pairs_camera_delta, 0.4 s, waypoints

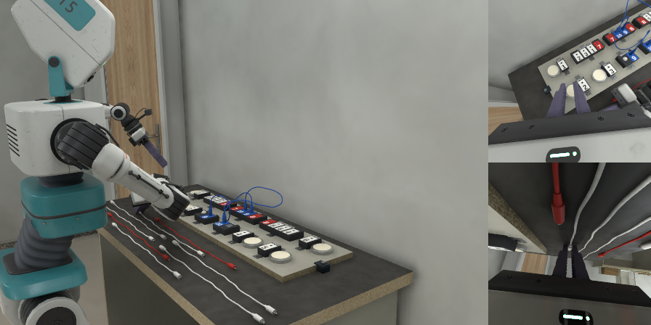R -403 182 1771, -44 43 79, -83 14 -53, 10. L -320 3 1826, 59 76 27, 19 20 -96, 19. Base. Camera 554, -3 -98 -21

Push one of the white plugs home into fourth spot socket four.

R: position x=+7 y=-52 z=-19 rotation rx=-2.4 ry=-2.1 rz=-5.7 grip=-10 | base forward=+0 left=+0 turn_left=+0.0
